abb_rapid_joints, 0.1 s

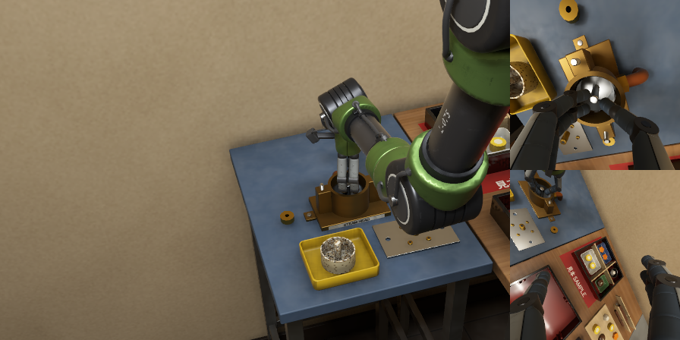R joints -26 19 100 20 -114 28, 583 69 311, 58 33 -75, 81 -11 58, 126, tips 0 -75 146, 12 74 147, -12 74 147. L joints 20 15 69 19 -53 145, 579 375 71, -8 1 -100, 99 -13 -8, 12, tips 0 15 146, 12 -15 147, -12 -14 147. Torso joints 833. Base. Camera -458 371 965, 76 15 -63, 10 -99 -11
T_ROB_R: MoveAbsJ [-26.0,19.3,100.4,20.4,-113.9,28.2], vmax, fine, tool0;
T_ROB_R: g_MoveTo 126.1;
T_ROB_R: Set_thumb [0.0,-74.8,145.6];
T_ROB_R: Set_index [11.5,73.7,146.7];
T_ROB_R: Set_middle [-11.5,73.7,146.7];
T_ROB_L: MoveAbsJ [19.9,15.1,69.1,19.5,-53.2,145.2], vmax, fine, tool0;
T_ROB_L: g_MoveTo 12.1;
T_ROB_L: Set_thumb [0.0,15.0,145.8];
T_ROB_L: Set_index [11.5,-14.9,146.9];
T_ROB_L: Set_middle [-11.5,-13.5,146.6];
Set_torso [832.8];
Set_base [0.0,0.0,0.0];

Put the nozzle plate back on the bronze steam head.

T_ROB_L: MoveAbsJ [19.9,14.7,71.8,18.9,-55.4,146.2], vmax, fine, tool0;
T_ROB_L: g_MoveTo 12.2;
T_ROB_L: Set_thumb [0.0,15.1,145.8];
T_ROB_L: Set_index [11.5,-14.8,147.1];
T_ROB_L: Set_middle [-11.5,-12.8,146.0];
